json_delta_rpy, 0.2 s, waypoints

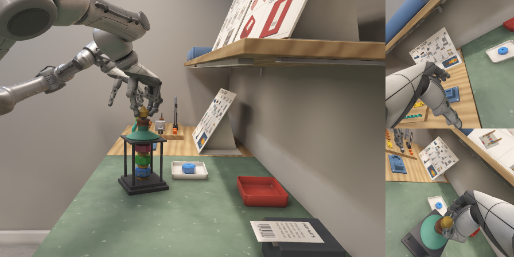R 585 -137 233, 1 -1 -100, 95 31 1, 27, tips 14 26 134, 26 70 135, 6 68 136, -11 45 60. L 603 250 216, 0 0 -100, -100 -1 0, 104, tips 9 10 133, 25 -112 135, 6 -113 135, -11 -113 131. Base. Camera 352 -1077 360, 38 91 -18, 93 -38 3

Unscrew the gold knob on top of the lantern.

{"right": {"position": {"x": 0.7, "y": -0.5, "z": 0.2}, "rotation": {"roll": 0.6, "pitch": 0.4, "yaw": -3.0}, "grip": 0.25, "thumb": {"thumb_x": 0.3, "thumb_y": 0.5, "thumb_z": -0.3}, "index": {"index_x": -0.1, "index_y": -0.5, "index_z": -0.3}, "middle": {"middle_x": 0.0, "middle_y": 1.0, "middle_z": 0.0}, "ring": {"ring_x": 0.0, "ring_y": 0.2, "ring_z": 0.1}}, "left": {"position": {"x": 0.1, "y": -0.1, "z": -0.1}}, "base": {"forward": 0.1, "left": -0.1, "turn_left": 0.0}}
